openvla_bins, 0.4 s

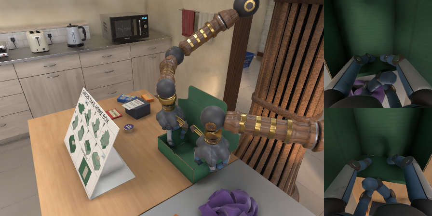R 55 130 1039, 14 74 65, -97 -2 22, 0, tips 0 -41 188, 49 0 182, 0 -26 113, -1 10 170. L 204 243 866, 14 74 65, 20 -67 72, 0, tips 0 23 183, 24 -2 183, -4 28 110, 3 -13 165. Base. Camera 1487, -1 -87 -50

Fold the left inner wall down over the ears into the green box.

128 127 128 128 128 128 0 128 135 123 124 128 127 128 128 128 128 128 128 128 128 128 128 128 128 0 128 130 129 128 128 128 132 129 123 128 128 128 128 128 128
